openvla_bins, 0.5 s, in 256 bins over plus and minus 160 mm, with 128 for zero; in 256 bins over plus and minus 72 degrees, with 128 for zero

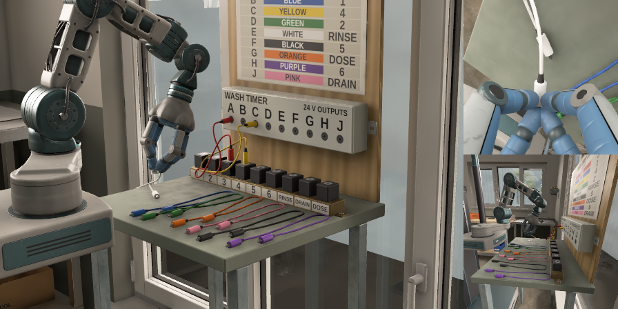R -173 23 1802, -31 95 -8, 61 13 -78, 6, tips 0 -16 156, 13 0 156, 0 8 154, -8 0 153. Base. Camera 523, -2 -97 -23

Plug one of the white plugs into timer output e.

106 132 130 93 168 137 0 128 128 128 128 128 128 128 128 128 128 128 128 128 128 128
